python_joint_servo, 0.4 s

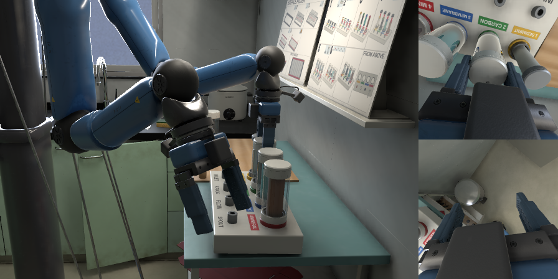R joints 42 -5 127 -1 -94 1, 376 -486 202, 34 -32 -88, -68 -73 0, 94. L joints -32 31 78 0 -109 -147, 531 -69 183, 0 0 -100, -1 100 0, 60. Torso joints 824. Base. Camera 310 -1028 486, 7 96 -28, 100 -7 2
right.servo_j([0.734, -0.085, 2.208, -0.009, -1.633, 0.010])
right.gripper.move(0.094)
left.servo_j([-0.562, 0.549, 1.353, 0.002, -1.900, -2.570])
left.gripper.move(0.060)
torso.move(0.824)
base.move(0.000, 0.000, 0.000)

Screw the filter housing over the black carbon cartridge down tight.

right.servo_j([0.734, -0.085, 2.209, -0.009, -1.633, 0.010])
left.servo_j([-0.562, 0.546, 1.359, 0.003, -1.904, -2.934])
left.gripper.move(0.075)
